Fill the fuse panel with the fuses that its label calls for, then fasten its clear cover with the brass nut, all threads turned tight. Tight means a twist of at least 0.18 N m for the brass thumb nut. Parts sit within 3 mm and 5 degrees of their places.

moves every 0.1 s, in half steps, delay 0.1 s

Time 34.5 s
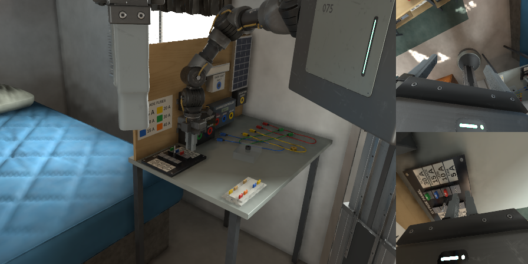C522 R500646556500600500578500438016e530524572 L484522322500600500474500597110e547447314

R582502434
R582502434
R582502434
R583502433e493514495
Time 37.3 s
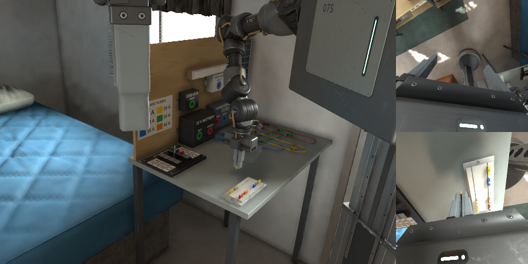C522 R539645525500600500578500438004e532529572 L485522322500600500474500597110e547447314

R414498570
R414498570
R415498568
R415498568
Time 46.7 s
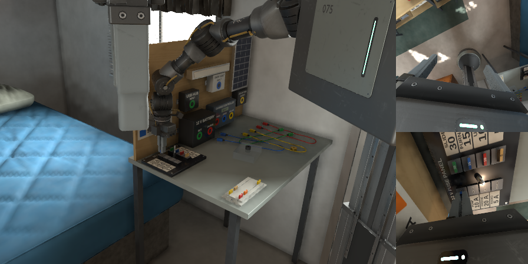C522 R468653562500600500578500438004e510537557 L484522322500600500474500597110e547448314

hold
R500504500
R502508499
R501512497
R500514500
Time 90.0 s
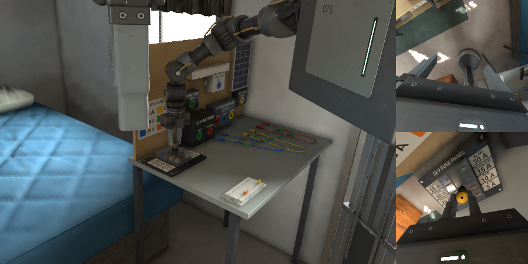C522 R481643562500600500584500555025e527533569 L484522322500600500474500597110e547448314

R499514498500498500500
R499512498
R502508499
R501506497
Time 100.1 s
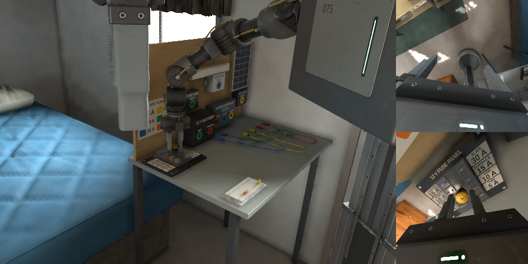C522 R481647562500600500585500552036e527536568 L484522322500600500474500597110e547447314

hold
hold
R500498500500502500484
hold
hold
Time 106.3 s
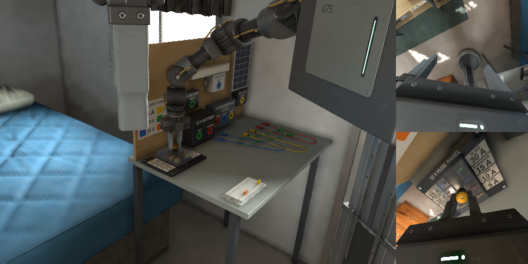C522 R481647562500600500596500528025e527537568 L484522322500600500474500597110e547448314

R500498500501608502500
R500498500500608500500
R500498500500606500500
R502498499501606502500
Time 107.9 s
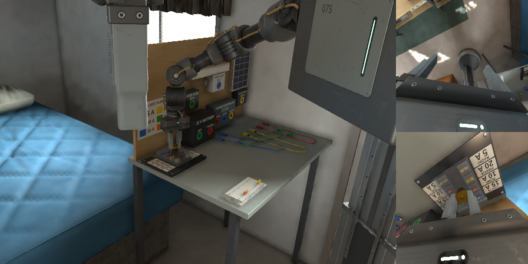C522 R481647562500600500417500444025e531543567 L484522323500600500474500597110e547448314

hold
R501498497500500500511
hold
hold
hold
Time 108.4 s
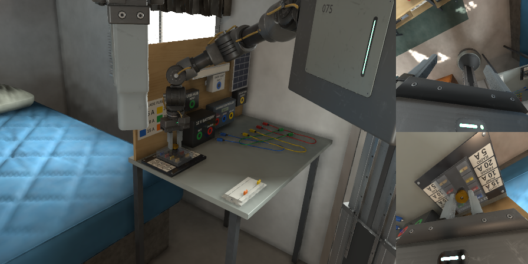C522 R481647562500600500416500445036e531543567 L484522322500600500474500597110e547448314

R500500500500492500500
R500500500500456500500
R500500500500416500500
R500500500500396500500
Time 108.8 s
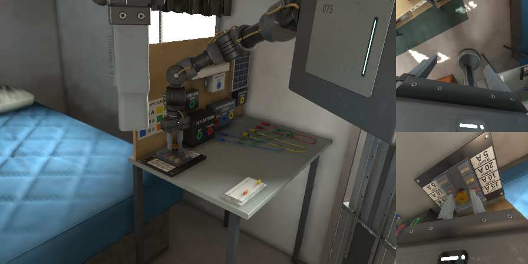C522 R481647562500600500430500429036e531542568 L484522322500600500474500597110e547448314

R502498499500392500500
R500498500500392500500
R500500500500392500500
R500500500500394500500
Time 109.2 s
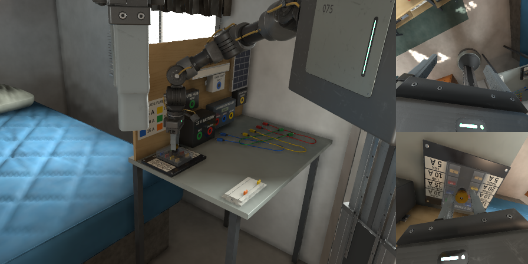C522 R481647562500600500501500400036e530540568 L484522322500600500474500597110e547448314

R502500499502394499500
R500500500502394499500
R500500500500392500500
R500498500499394498500
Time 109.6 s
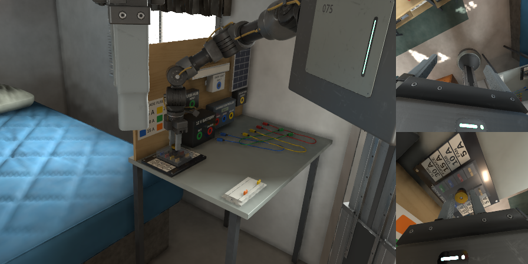C522 R481647562500600501564500423036e529539568 L484522322500600500474500597110e547448314

R502498499499392498500
R500500500500394500500
R501500502500394500500
R500500500500394500500
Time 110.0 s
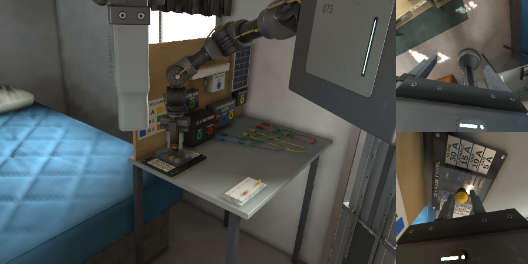C522 R481647562500600500600500491036e528537568 L484522322500600500474500597110e547448314

R500500500500400500500e491488500
R499500498500434500500
hold
hold
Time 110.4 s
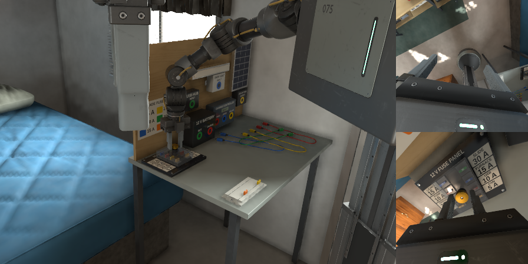C522 R481647562500600500584500554036e526536568 L484522322500600500474500597110e547448314

hold
R500498500500500500484
hold
R500500500
hold
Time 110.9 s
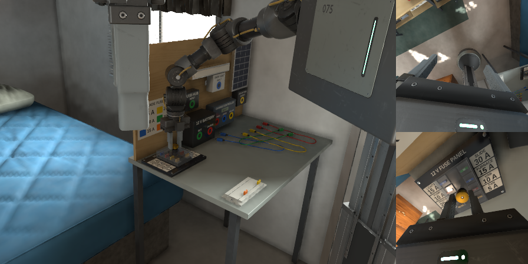C522 R481647562500600500583500555025e526536568 L484522322500600500474500597110e547448314

hold
R500500500500500500494
R500500500500524500500
R500500500500566500500
R500500500500596500500
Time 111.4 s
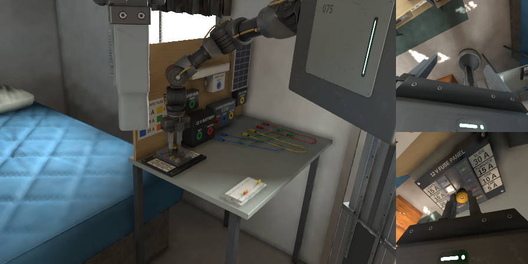C522 R481647562500600500589500545025e526536568 L484522322500600500474500597110e547448314

R500500500501606502500
R500500500501608502500
R500500500501608502500
R500500500501606502500
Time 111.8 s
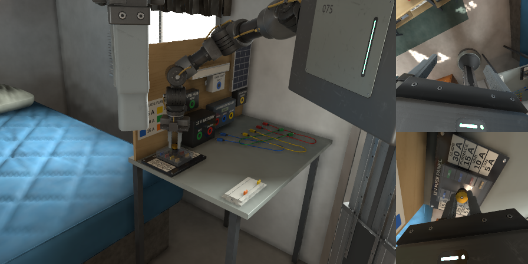C522 R481647562500600500595500470025e528538568 L484522322500600500474500597110e547448314

R502500499501608502500
R502500499501606502500
R502500499501608502500
R502500499501608502500
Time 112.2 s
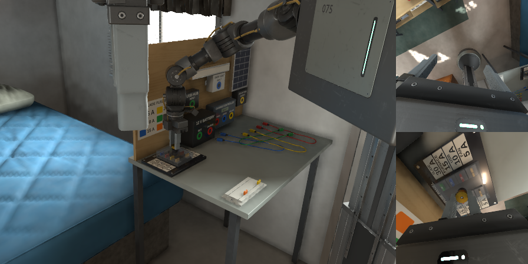C522 R481647562501600500546500411025e529540568 L484522322500600500474500597110e547448314

R501500497501606502500
R501500497501606502500
R501500497501608502500e504504500
R501500497501608502500
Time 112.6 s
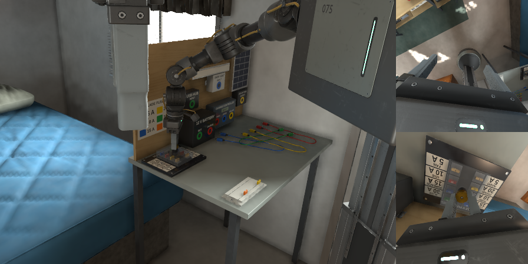C522 R481647562500600500470500405025e530541568 L484522322500600500474500597110e547448314

R501500497500608500500
R501500497500584500500
R501500497500540500500
R501500497500510500500
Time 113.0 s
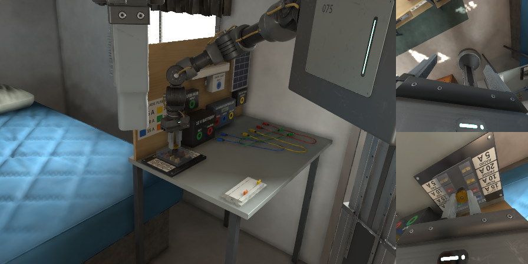C522 R481647562500600500419500441025e531543567 L484522322500600500474500597110e547448314

hold
hold
R501500497500500500511
hold
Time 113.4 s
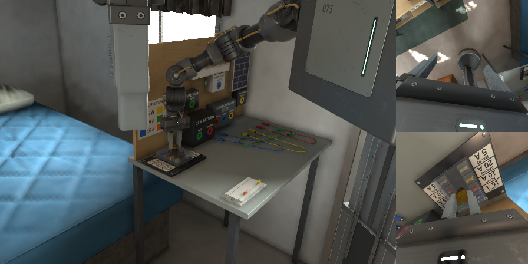C522 R481647562500600500416500445025e531543567 L484522322500600500474500597110e547448314

hold
hold
R500498500500476500500
R500498500500434500500
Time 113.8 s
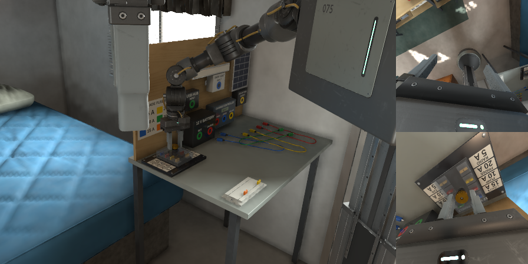C522 R481647562500600500417501444036e531543567 L484522322500600500474500597110e547448314

R500500500500402500500
R500500500500392500500
R500498500500394500500
R500498500500394500500
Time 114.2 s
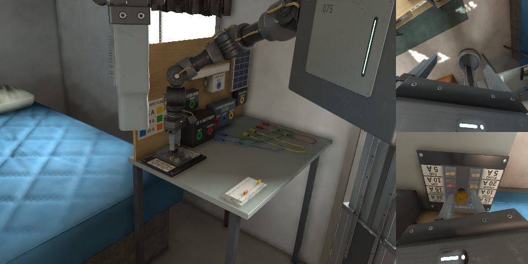C522 R481647562500600500472500404036e530541568 L484522322500600500474500597110e547448314

R500500500499392498500
R500500500499392498500
R500500500500394500500
R502500499500392500500
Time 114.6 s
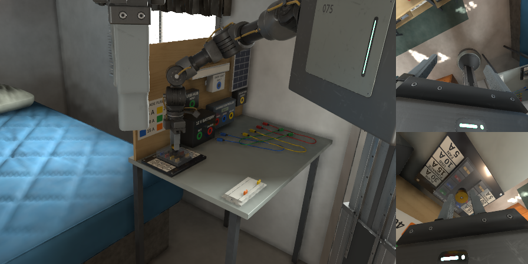C522 R481647562500600500556500417036e529539568 L484522322500600500474500597110e547448314

R502500499500392500500
R500498500500392500500
R500498500500394500500
R500500500500392500500
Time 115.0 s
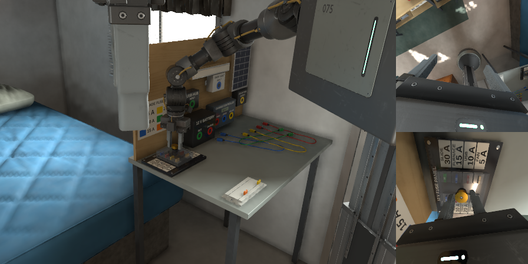C522 R481647562500600500596500471036e528538568 L484522322500600500474500597110e547448314

R500500500500392500500
R500500500500392500500e488488499
R500500500500416500500
R500498500500458500500
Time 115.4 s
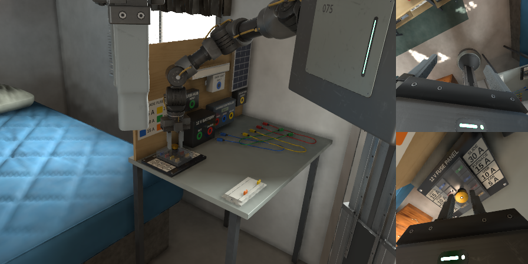C522 R481647562500600500586500551036e526535568 L484522322500600500474500597110e547447314

hold
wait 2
R500500500500500500484
hold
hold
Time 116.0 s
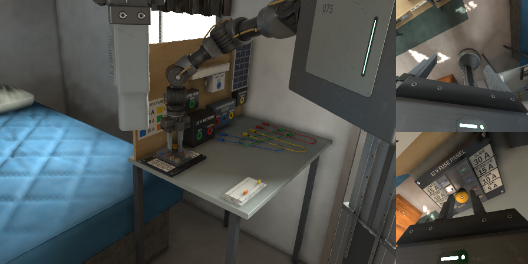C522 R481647562500600500583500555036e526535568 L484522322500600500474500597110e547448314

hold
hold
hold
R500500500500524500494
R500500500500566500500
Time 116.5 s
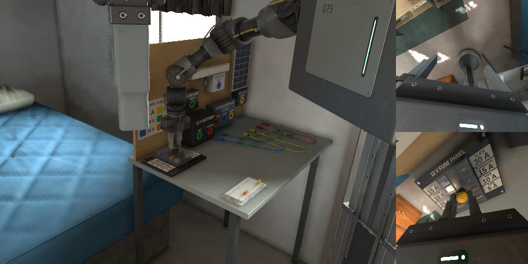C522 R481647562500600500583500555025e526535568 L484522322500600500474500597110e547448314

R500500500501596502500
R500500500501606502500
R500500500500608500500
R500500500500606500500
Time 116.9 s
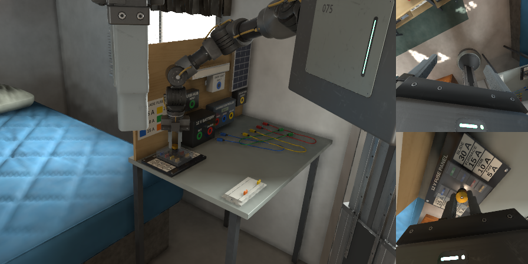C522 R481647562500600500600500499025e527537568 L484522322500600500474500597110e547448314

R502500499500606500500
R502500499501608502500
R502500499501606502500
R502500499501608502500
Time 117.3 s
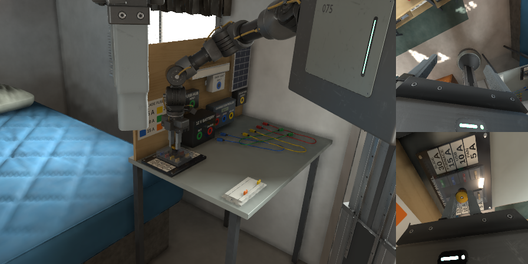C522 R481647562500600500562500422025e529539568 L484522322500600500474500597110e547448314

R502500499501608502500
R501500497501606502500
R501500497500606500500
R501500497500606500500
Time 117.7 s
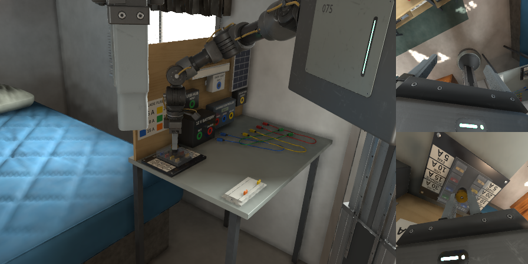C522 R481647562500600500498500400025e530540568 L484522322500600500474500597110e547448314

R501500497500608500500e506506499
R501500497501608502500
R501500497501584502500
R501500497500542500500
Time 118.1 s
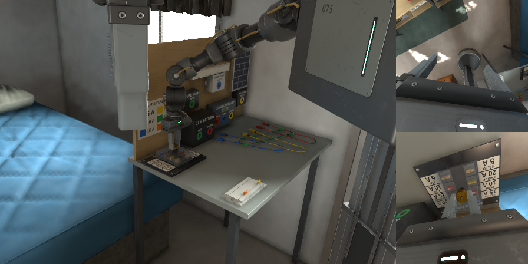C522 R481647562500600500428500430025e531542568 L484522322500600500474500597110e547448314

hold
hold
R501500497500500500511
hold
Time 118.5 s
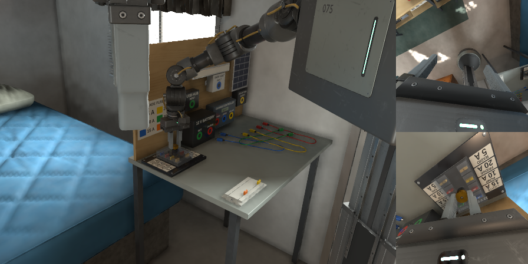C522 R481647562500600501417500445025e531543567 L484522322500600500474500597110e547448314

hold
hold
R500498500500492500500
R500498500500456500500
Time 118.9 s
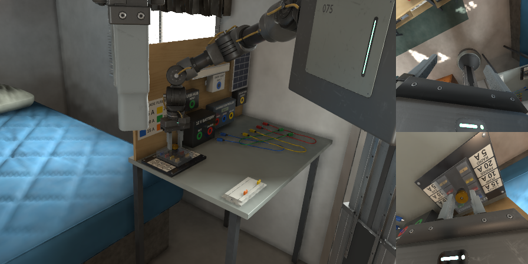C522 R481647562500600501416500445036e531543567 L484522322500600500474500597110e547448314

R500500500500416500500
R500500500500398500500
R500498500500394500500
R500498500499394498500
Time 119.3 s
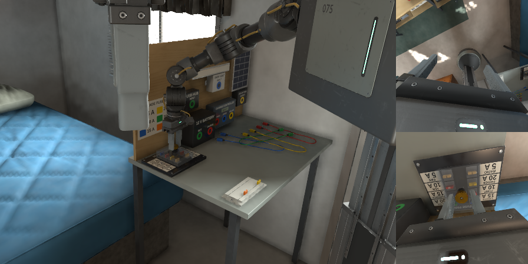C522 R481647562500600500462500407036e530541568 L484522322500600500474500597110e547448314

R500500500499392498500
R500500500500392500500
R500500500500394500500
R502500499500392500500
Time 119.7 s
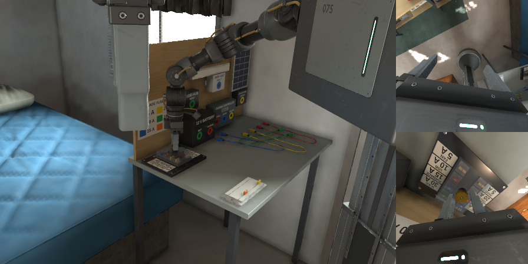C522 R481647562500600500530500404036e529540568 L484522322500600500474500597110e547448314

R502500499500392500500
R500498500500394500500
R500498500502392499500
R500500500502394499500e488488499
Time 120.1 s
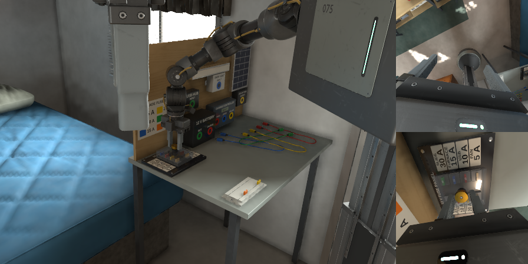C522 R481647562500600500589500454036e528538568 L484522322500600500474500597110e547448314

R500500500500394500500
R498498501500392500500
R500500500499398498500
R502500499499436498500
